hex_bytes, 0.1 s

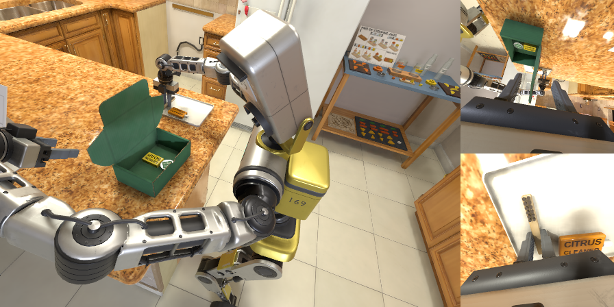R -233 659 999, 0 100 -1, 95 0 -31, 15. L -354 425 402, 31 65 70, -92 0 40, 60. Base. Camera 677, 9 69 71, 99 -13 0

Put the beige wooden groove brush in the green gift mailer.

7D98366F47FE8027E3EA380080080080080080073F800800800
